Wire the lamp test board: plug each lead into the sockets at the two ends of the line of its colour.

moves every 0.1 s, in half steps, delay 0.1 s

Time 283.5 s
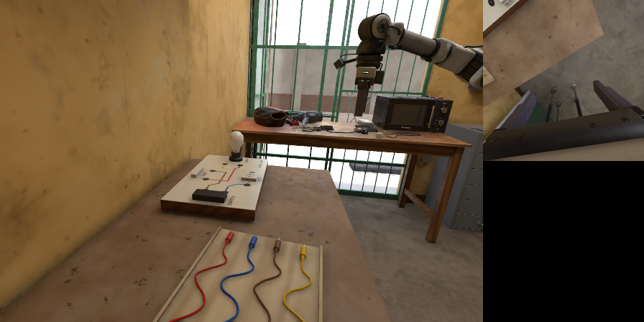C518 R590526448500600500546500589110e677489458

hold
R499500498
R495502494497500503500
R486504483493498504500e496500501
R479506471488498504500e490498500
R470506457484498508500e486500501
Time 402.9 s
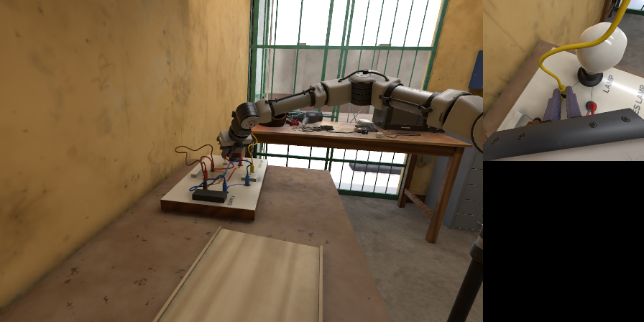C518 R486574486468575558588500548011e592507453

R500500500
hold
hold
R502504499504500502500e499494498
R502508499505500503500
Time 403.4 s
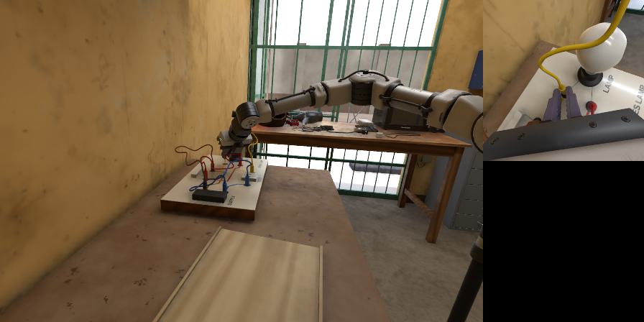C518 R486574486468574559588500548011e593507453

R502512499
R500518500
R500524500
R500528500
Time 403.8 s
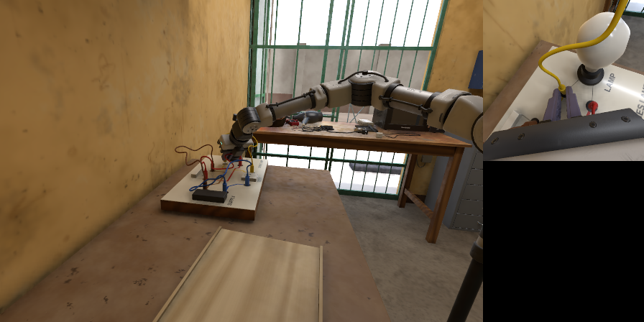C518 R486577486467573560588500548011e592507453

R502536499
R502540499499500498500
R502540499
hold
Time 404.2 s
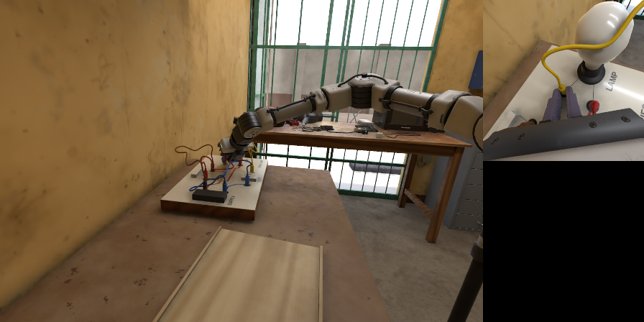C518 R487580486465570562588500548012e592510453

R500520500e495498497
R502512499e496498498
R502506499e500500500
R502502499e500498500
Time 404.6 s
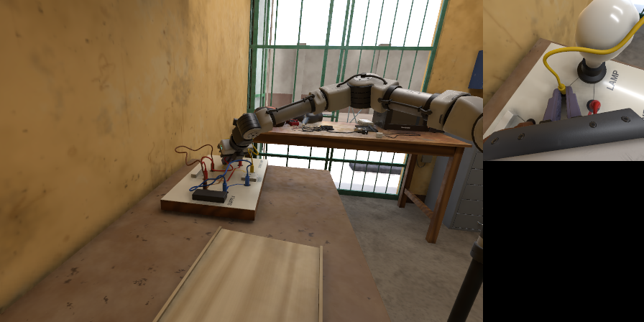C518 R486581486466571561588500548011e592509453

R502500499
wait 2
R502498499
hold
R502496499
hold
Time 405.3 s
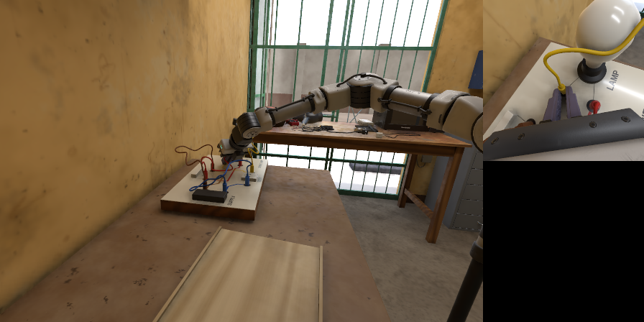C518 R486581486467572560587500549011e592509453

hold
R502496499500500500511
hold
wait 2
R500500500
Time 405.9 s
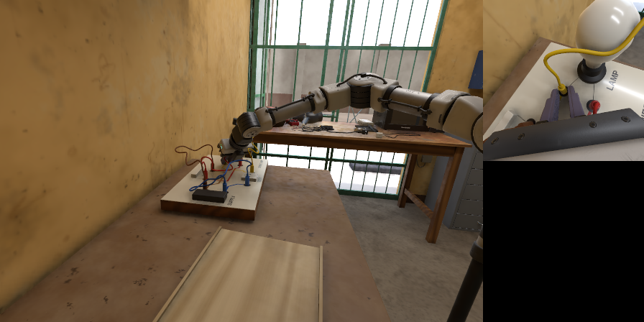C518 R486580486467572560587500549018e592509453

hold
R503494495
R509480485
R515466475
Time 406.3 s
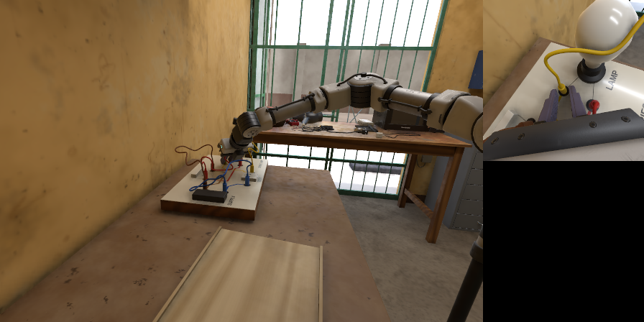C518 R487580485467572560587500549022e592508453

R520454468499500498500
R522440470495500497500e523454499
R524426478491500495500e526448497
R531418485487500493500
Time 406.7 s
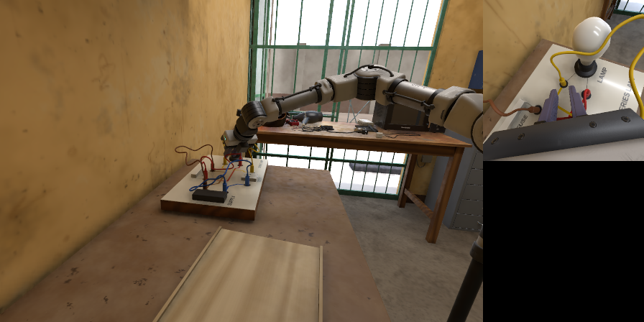C518 R491570479467574559587500549022e596501453

R543418486485500491500e544474510
R554422487485500491500e551484515
R564432487484500490500e556498519
R564444487485500491500e553496514
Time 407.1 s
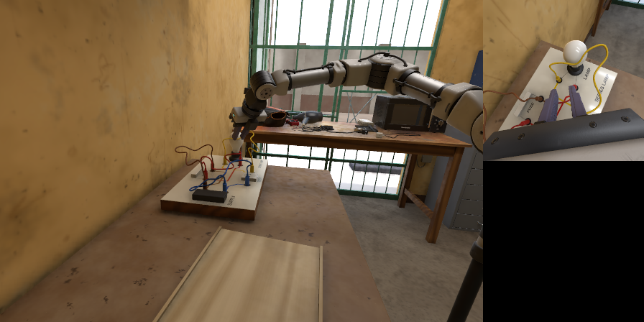C518 R499553476471581551587500549022e606494455

R558458489489500493500e544496510
R542470492492500494500e533504509
R529480494493502495500e520514509
R516490497e511512507
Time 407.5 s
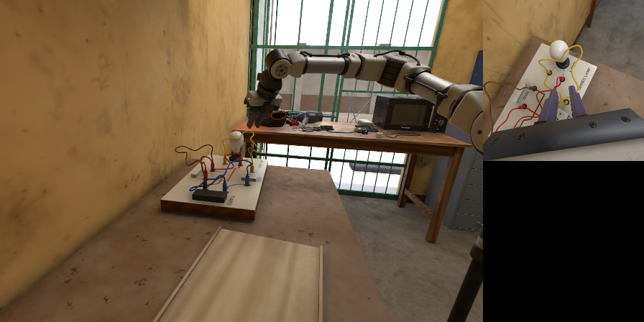C518 R511543473475586544587500549022e616494457

R507496499
R502500499500500500500
R500500500
hold
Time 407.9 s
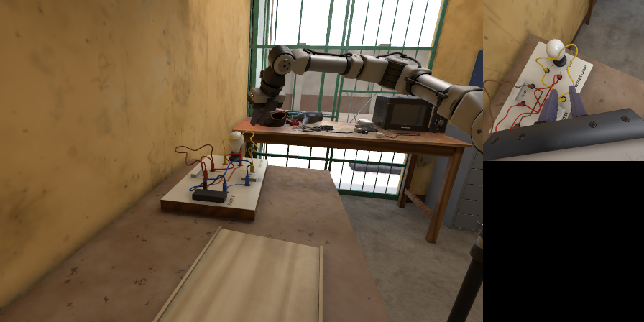C518 R513541473476587543588500548022e617495458

hold
hold
hold
hold
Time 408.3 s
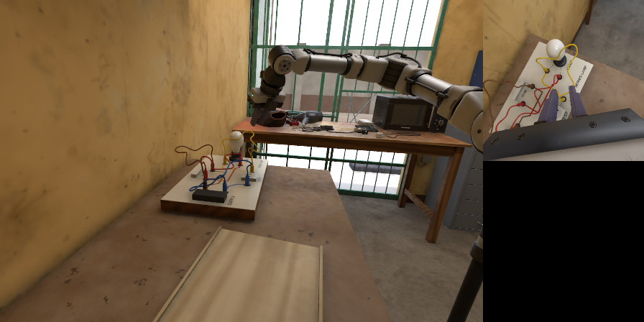C518 R513541473476587543588500548022e617495458

hold
hold
hold
hold
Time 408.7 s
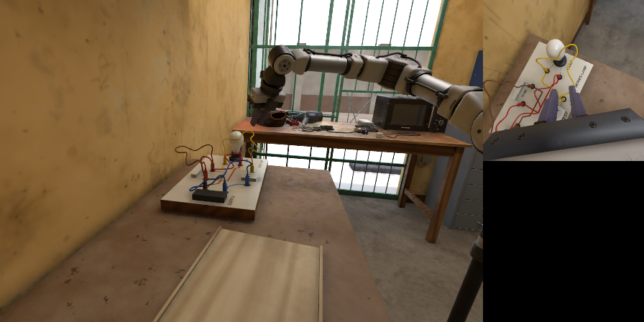C518 R513541473476587543588500548022e617495458

done
